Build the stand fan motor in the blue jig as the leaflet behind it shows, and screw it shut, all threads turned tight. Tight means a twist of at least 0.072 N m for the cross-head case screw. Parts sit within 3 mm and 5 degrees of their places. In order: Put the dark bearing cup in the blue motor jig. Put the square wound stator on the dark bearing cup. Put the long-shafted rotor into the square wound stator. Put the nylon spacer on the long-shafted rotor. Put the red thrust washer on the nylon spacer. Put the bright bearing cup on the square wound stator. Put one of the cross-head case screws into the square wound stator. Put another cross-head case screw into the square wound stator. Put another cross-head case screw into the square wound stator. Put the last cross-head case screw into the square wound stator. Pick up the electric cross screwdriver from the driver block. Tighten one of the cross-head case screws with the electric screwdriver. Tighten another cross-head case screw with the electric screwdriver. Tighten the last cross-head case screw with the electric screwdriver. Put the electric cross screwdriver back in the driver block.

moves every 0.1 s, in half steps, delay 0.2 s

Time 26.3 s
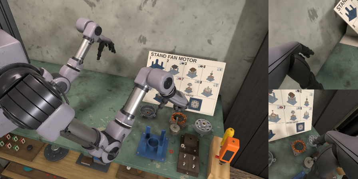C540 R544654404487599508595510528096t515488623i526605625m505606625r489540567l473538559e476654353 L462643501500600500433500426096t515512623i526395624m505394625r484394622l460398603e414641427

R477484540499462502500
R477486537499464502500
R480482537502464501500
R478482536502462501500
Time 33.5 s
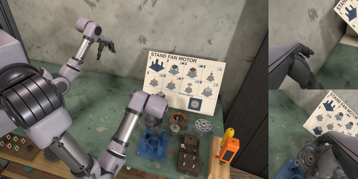C540 R526671397500600500525500597079t515502625i525596626m505596625r488542556l472539551e472658323 L462643501500600500433500426096t515512623i526395624m505394625r484394622l460398603e414641427

R503504461501502503500
R501506477500502500500
hold
hold
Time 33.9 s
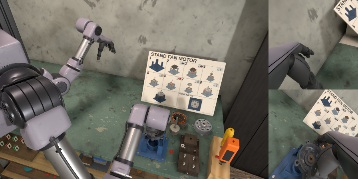C540 R526671385499600500528501596079t515502625i525596626m505596625r488542556l472539551e479649298 L462643501500600500433500426096t515512623i526395624m505394625r484394622l460398603e414641427

hold
R501508498500502500500
R499518497498504499500
R498530499
R500538500
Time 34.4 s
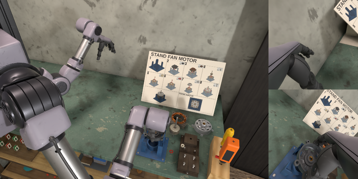C540 R526672385500600500529500596079t515502625i525596626m505596625r488542556l472539551e479648296 L462643501500600500433500426096t515512623i526395624m505394625r484394622l460398603e414641427

R501544498
R501544498
R497536501501500498500
R500528500
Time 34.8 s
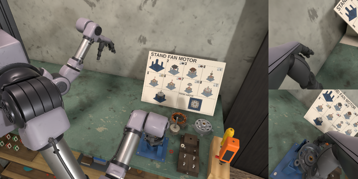C540 R526680384500600499530501595079t515502625i525596626m505596625r488542556l472539551e473651298 L462643501500600500433500426096t515512623i526395624m505394625r484394622l460398603e414641427

R500520500
R500514500
hold
hold
